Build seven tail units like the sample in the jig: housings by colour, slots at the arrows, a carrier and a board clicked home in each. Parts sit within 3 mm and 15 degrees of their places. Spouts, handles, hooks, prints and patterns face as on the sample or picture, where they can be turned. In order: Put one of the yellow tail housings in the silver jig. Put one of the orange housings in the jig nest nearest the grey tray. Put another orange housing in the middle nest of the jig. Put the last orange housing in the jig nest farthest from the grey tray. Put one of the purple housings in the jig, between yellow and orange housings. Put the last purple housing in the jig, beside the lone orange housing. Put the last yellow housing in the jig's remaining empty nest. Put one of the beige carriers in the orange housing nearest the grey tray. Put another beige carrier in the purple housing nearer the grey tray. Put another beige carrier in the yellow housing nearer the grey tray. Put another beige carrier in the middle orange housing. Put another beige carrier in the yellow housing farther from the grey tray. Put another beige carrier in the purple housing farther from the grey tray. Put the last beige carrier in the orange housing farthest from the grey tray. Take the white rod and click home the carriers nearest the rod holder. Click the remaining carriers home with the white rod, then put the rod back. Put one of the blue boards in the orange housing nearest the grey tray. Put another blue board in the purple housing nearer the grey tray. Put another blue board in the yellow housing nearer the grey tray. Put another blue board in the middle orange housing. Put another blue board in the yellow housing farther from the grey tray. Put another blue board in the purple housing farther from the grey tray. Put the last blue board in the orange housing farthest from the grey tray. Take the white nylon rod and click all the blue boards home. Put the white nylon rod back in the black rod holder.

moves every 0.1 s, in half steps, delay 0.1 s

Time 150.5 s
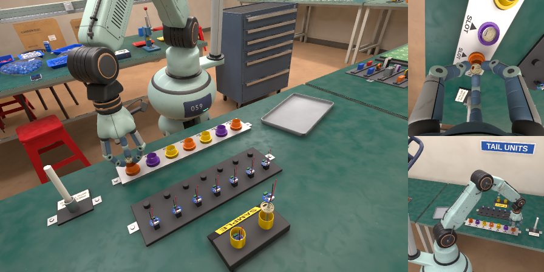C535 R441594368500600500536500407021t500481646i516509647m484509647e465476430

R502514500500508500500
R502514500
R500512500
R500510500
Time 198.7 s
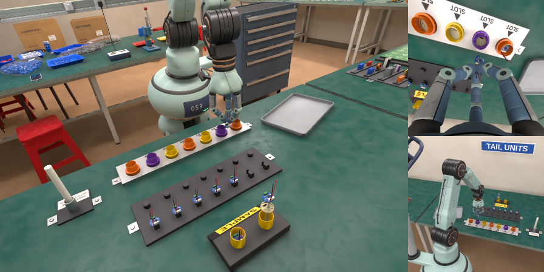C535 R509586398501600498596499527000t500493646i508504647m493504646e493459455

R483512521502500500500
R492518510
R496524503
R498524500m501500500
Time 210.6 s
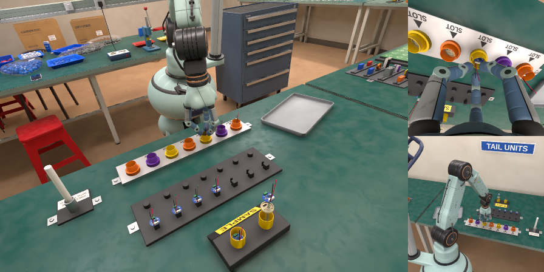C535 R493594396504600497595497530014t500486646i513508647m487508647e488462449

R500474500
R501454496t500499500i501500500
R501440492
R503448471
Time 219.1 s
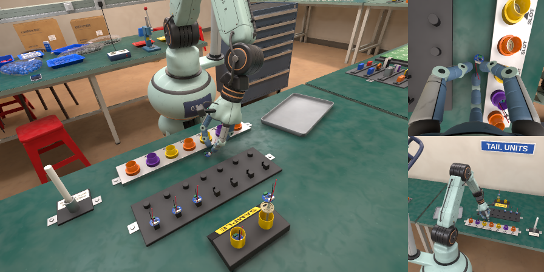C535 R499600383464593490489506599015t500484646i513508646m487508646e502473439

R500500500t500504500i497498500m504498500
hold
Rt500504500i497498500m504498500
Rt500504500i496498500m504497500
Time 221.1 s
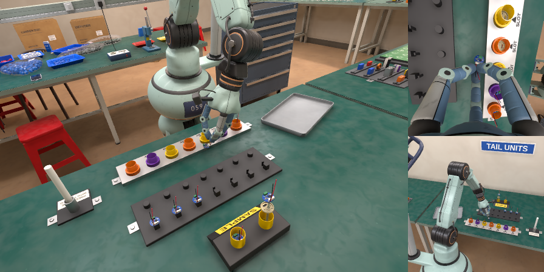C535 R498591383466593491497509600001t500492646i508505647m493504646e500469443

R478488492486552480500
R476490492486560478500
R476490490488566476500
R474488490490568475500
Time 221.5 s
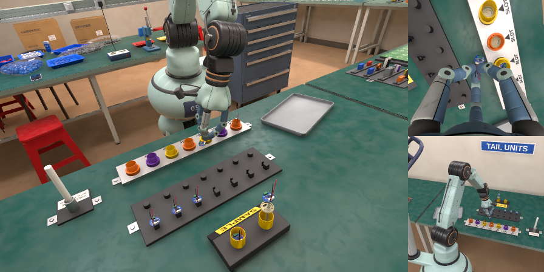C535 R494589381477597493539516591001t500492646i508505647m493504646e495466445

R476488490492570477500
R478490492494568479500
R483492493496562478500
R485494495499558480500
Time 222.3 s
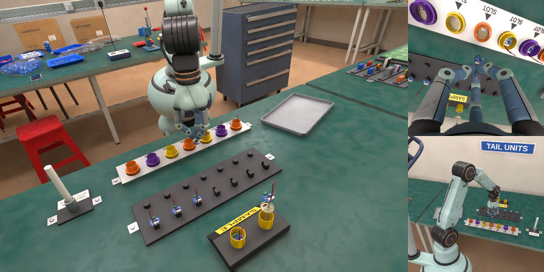C535 R487586379501600497596500526001t500492646i508505647m493504646e486464444

hold
R492500510502500502500m502499500
R483500521502502502500
R475500533502502502500m502499499
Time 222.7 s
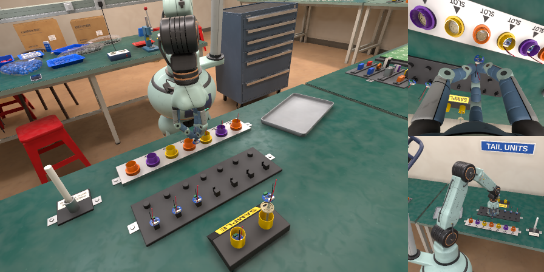C535 R486586380501600498597500525001t500492646i508505647m493504647e485464445

R472502537503502504500
R475508533
R483512521
R492518512
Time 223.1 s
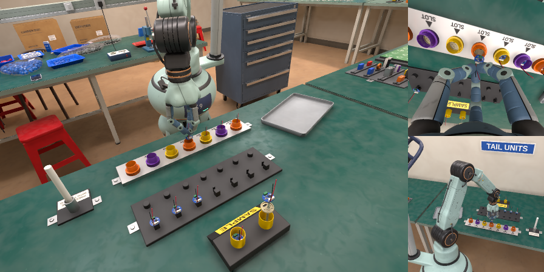C535 R481587387499600499597501523001t500492646i508505647m493503646e484462448

R498524502
R500524500
R500518500
R500510500
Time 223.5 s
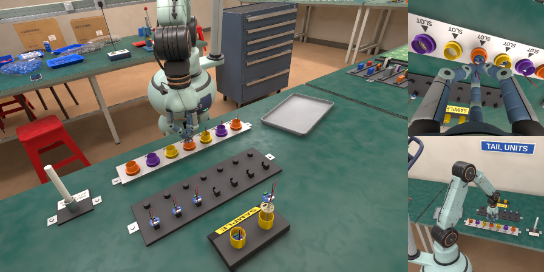C535 R480592388499600499597501523001t500492646i508505647m493503646e484463446

hold
hold
R500502500
R498504500
R500504500
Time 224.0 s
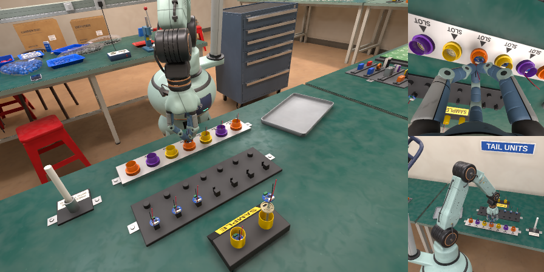C535 R480593388499600499597501523001t500492646i508505647m493503646e484464445

R500504500
R500506500
R500506500
hold
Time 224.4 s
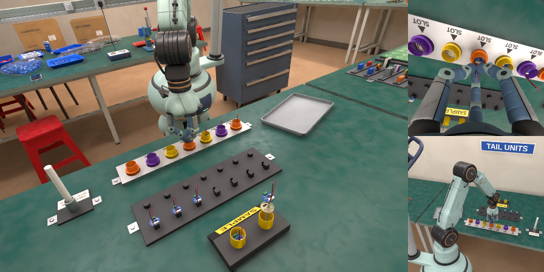C535 R480594388499600499597501523001t500492646i508505647m493503646e484465444

hold
R498496502491500497500
R499492504483500495500
R498492502487502496500
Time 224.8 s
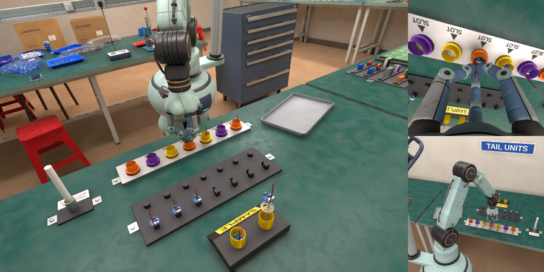C535 R480594388500600495597501523001t500492646i508505647m493503646e484464445

R500496500
hold
hold
R500500502
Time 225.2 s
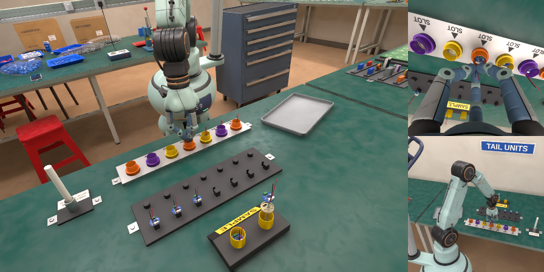C535 R480593388501600491597501523001t500492646i508505647m493503646e483462447

R498500502
R498502502
R500504500
R500506500
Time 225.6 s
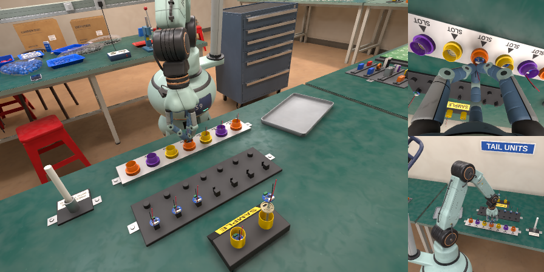C535 R480593388501600491597501523001t500492646i508505647m493503646e483462447

R500506500
hold
hold
hold
Ri499500500m501500500
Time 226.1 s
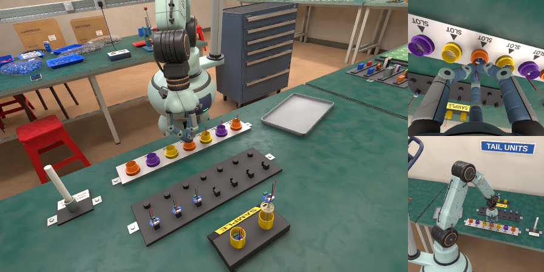C535 R480594388501600491597501523001t500492646i508505647m493503646e483463447

Ri499500500m501500500
Rt500498500i502501500m498501500
Rt500495500i504502500m496502500
Rt500494500i505503500m494504500
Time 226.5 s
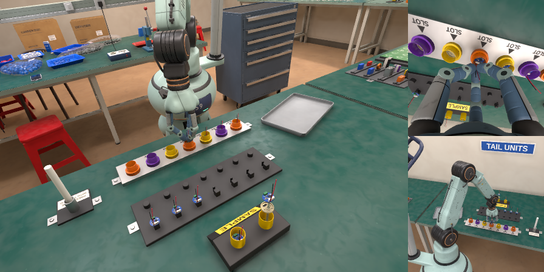C535 R480594388501600491597501523003t500491646i509505647m492504647e483463447

Rm495503500
Ri502501500m497502500
hold
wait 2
R500490500
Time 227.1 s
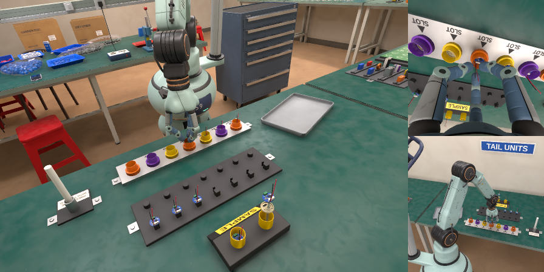C535 R480594388501600491597501523013t500485646i513507647m487507647e483463447

R500474500
R502456498t500499500i501501500m499501500
R503440491500498500500
R505446471
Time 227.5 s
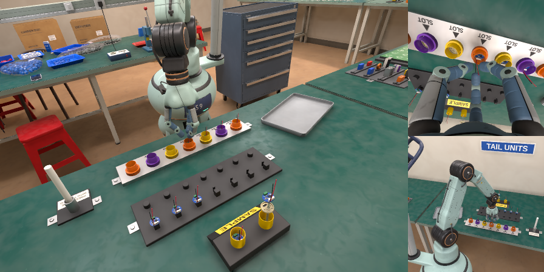C535 R480589388501600491597501523014t500485646i513508647m487507647e483460450

R508470442502496500500
R513488412506494501500
R517492387506494501500
R521490375504494501500
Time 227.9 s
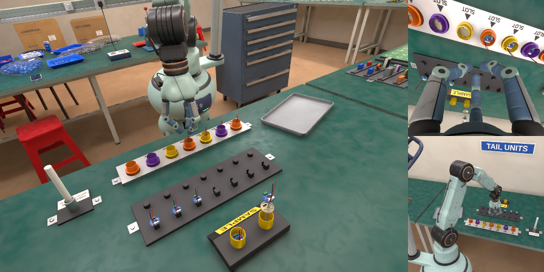C535 R481581376501600493597500526016t500484646i514508647m486508647e483462447

R520488373504494501500
R519488377502494502500
R519490387502492502500
R515492410502494500500
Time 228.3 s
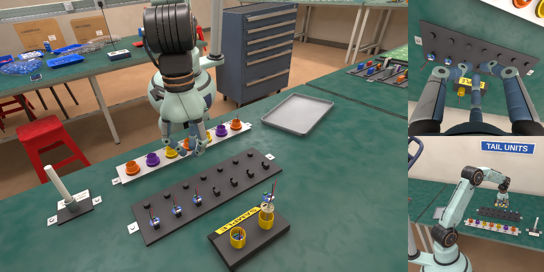C535 R486578349500600498595500530016t500484646i514508647m486508647e484478429

R511496433502494500500
R507498458
hold
hold
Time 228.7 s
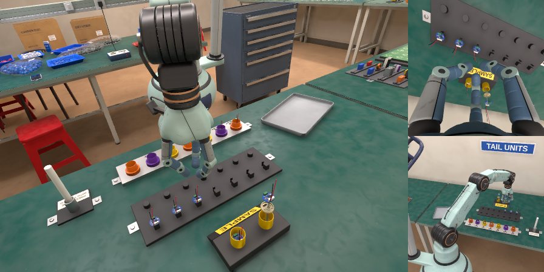C535 R488577334500600501594500534016t500484646i514508647m486508647e484492418

hold
R498540500500502500500
R498574502
R498570500500502500500
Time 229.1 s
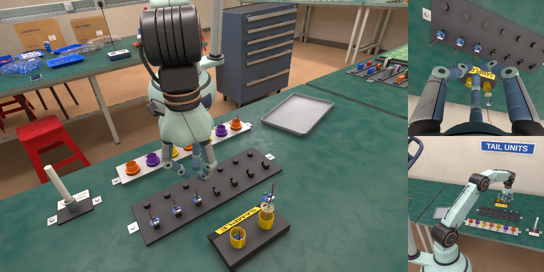C535 R488580334500600500594500534016t500484646i514508647m486508647e484493417

R498544498
R498530498
R498522500
R498514500
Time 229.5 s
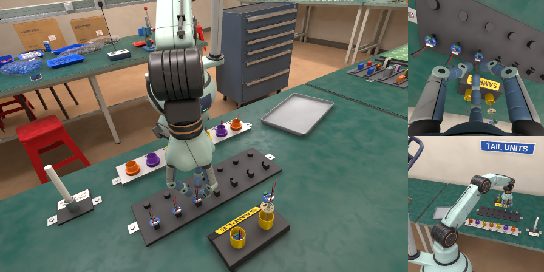C535 R488592334500600500594500533016t500484646i514508647m486508647e485498415

R498508500
R500504500
hold
Rt500504500i495497500m504498500
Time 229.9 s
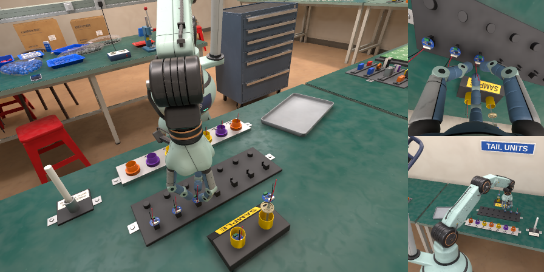C535 R487594334500600500594500533016t500484646i514508647m486508647e484498414

hold
Rt500504500m504498500
Rt500504500i495497500m505497500
Rt500504500i495497500
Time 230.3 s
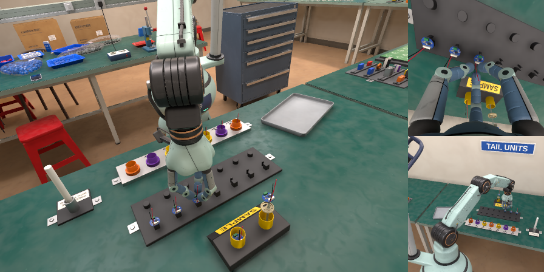C535 R487594334500600500594500533008t500488646i510506647m489506647e485498414

Rt500504500i495497500m505497500
Rt500505500m505497499
Rt500501499i497498498m502499498
Rt500500499
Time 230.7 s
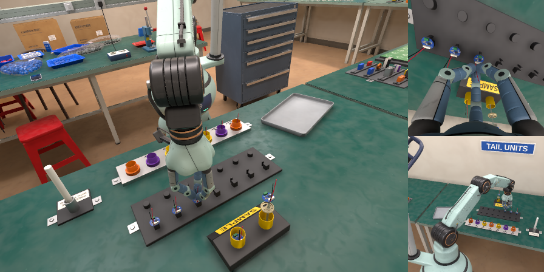C535 R487594334500600500594500533000t500492647i507504648m492504648e485498414

hold
Rm502499499
R500498500i498500499
R500484500
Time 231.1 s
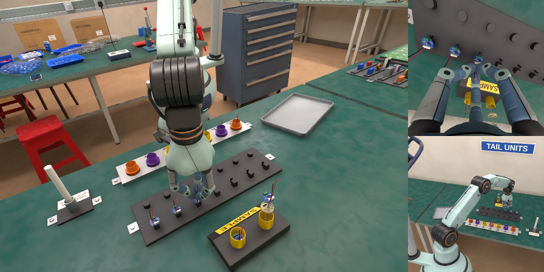C535 R487594334500600500594500533001t500491646i506503647m492504646e485498414

R498468500
R496458511i498499499
R492458524
R482474548498498498500
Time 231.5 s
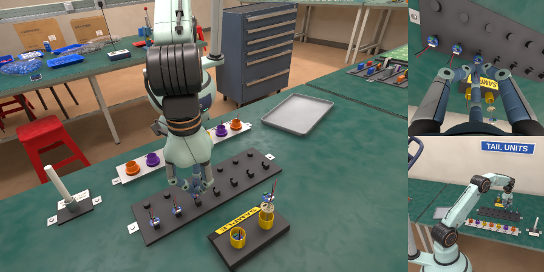C535 R487588335500600500594500533001t500491646i506504647m492504647e484495416

R474494572
R466500593498498498500
R461502604
R463502600498498498500
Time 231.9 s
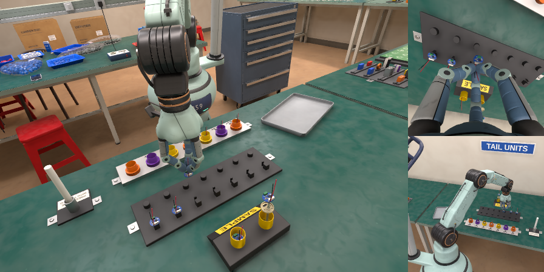C535 R482585349501600498594500534001t500491646i506504647m492504647e483480426

R469502587
R477504565
R484504546500500500500
R490504524m502500499
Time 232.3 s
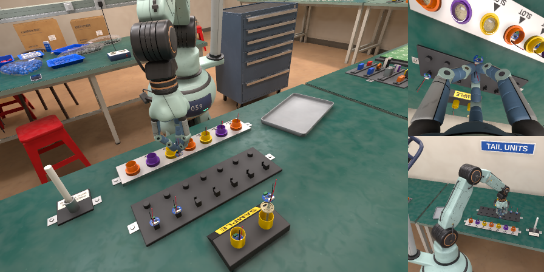C535 R475586369502600496594499535001t500491646i506504647m492504647e480468439

hold
hold
R502500500
hold
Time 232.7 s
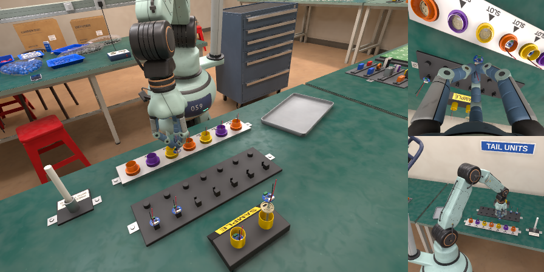C535 R474586371502600496594499535001t500491646i507504647m492504647e480467440

hold
R492500512502504502500
R484500523502510502500
R477500532503514504500
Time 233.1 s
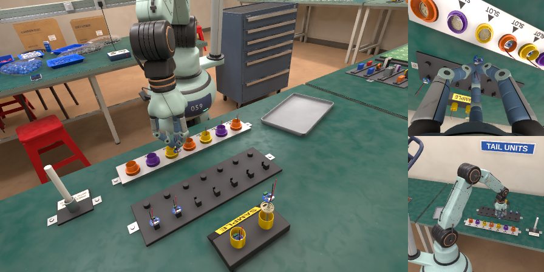C535 R473586372502600497594500534001t500491646i506504647m492504647e480467440

R474502537503514504500
R477508532503510504500
R484512523
R492520512
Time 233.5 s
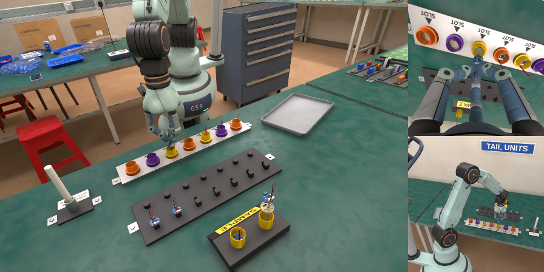C535 R468587379499600498597501525001t500491646i506504647m492504647e479465443

R496524503
R500524500
R500518500500502500500
R500510500
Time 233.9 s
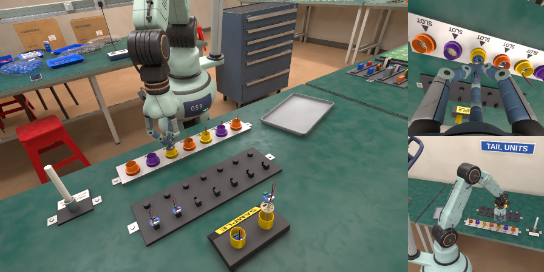C535 R467591381499600499597501525001t500491646i506504647m492504647e479466441

Rm501499500
hold
hold
R500502500m502499499
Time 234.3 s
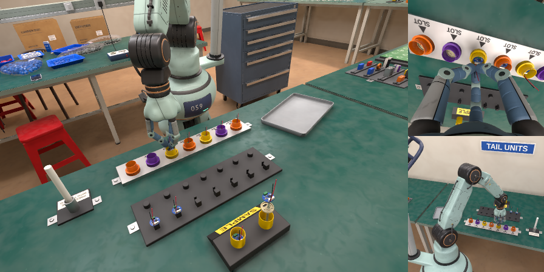C535 R467593381499600498597501524001t500491646i506504647m492504647e479467440

R502504500
R502504500
R500504500
R500506500
